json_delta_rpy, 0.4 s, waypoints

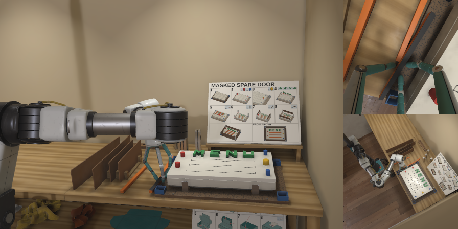R 423 -460 25, -1 -11 -99, -11 -99 11, 33, tips 0 -23 199, 20 12 199, -20 12 200. Base. Camera -784 -809 609, 94 23 -25, 22 -97 -6

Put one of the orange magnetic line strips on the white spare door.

{"arm": {"position": {"x": 0.1, "y": 0.1, "z": -0.8}, "rotation": {"roll": 0.0, "pitch": -0.1, "yaw": 0.0}, "grip": 0.09, "thumb": {"thumb_x": 0.0, "thumb_y": 10.0, "thumb_z": 0.0}, "index": {"index_x": -10.0, "index_y": -6.0, "index_z": 0.0}, "middle": {"middle_x": 10.0, "middle_y": -6.0, "middle_z": 0.0}}, "base": {"forward": 0.0, "left": 0.2, "turn_left": 0.0}}
